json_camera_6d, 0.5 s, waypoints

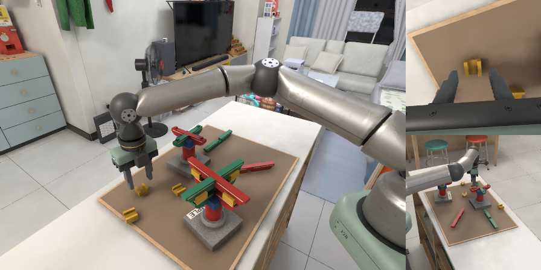R -180 128 647, -1 85 53, 75 -35 57, 48. Camera 1283, 1 -85 -53
{"arm": {"position": [-0.180, 0.128, 0.647], "rotation": [-0.665, -0.401, 0.630, 0.747, -0.345, 0.569], "gripper": 0.048}}

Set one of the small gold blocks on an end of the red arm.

{"arm": {"position": [-0.181, 0.159, 0.665], "rotation": [-0.666, -0.401, 0.629, 0.746, -0.344, 0.571], "gripper": 0.048}}
